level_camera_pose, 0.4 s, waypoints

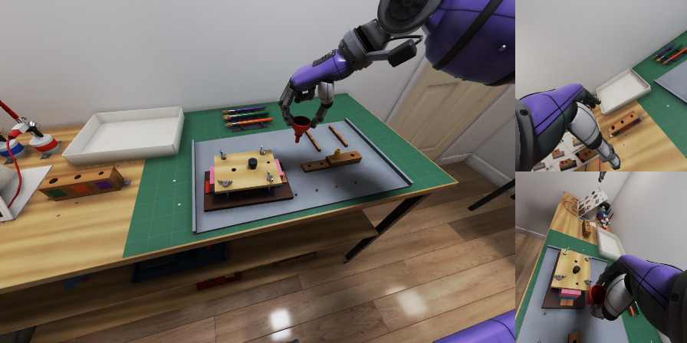R 98 227 358, -3 100 1, -96 -3 28, 34, tips 15 21 124, 23 71 125, 7 70 125, -10 43 56. L -433 93 201, 0 100 0, 24 0 -97, 96, tips 15 12 123, 21 -106 124, 4 -106 125, -13 -107 122. Base. Head -14 48. Camera 420, 0 74 67, 100 0 0
R524557340497600501404497528034t500500500i500500500m500500500r500500500 L392523300500600500524500403096t500500500i500500500m500500500r500500500 B500500500 E500500

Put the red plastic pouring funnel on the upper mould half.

R501557332497600501404497528020t501517496i499491498m500492497
